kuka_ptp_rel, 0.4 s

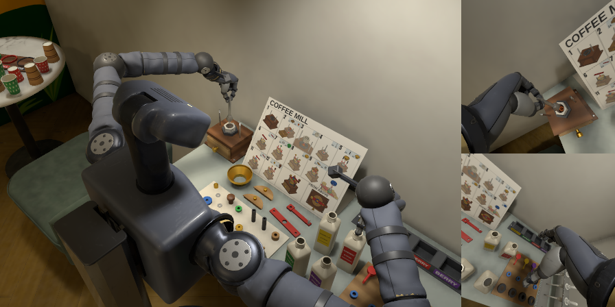R joints 105 85 -87 131 -104 77 -133, 441 -329 1140, 0 0 -100, 100 0 0, 96, tips 15 -12 123, 21 106 124, 4 106 125, -13 107 122, -28 104 102. L joints 111 58 -121 87 82 -45 33, 640 373 1048, 0 0 -100, -100 2 0, 0, tips 15 -39 124, 16 -56 125, 6 -45 63, -10 -42 56, -22 -42 51. Torso joints 748. Base. Camera -221 -497 1939, 51 51 -70, 70 -71 -1

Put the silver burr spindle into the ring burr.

R: PTP_REL {A1 -0.02, A2 -0.06, A3 -0.03, A4 -0.07, A5 -0.02, A6 -0.02, A7 0.00}
L: PTP_REL {A1 -1.75, A2 -0.22, A3 -0.09, A4 -0.53, A5 -0.91, A6 1.49, A7 0.56}
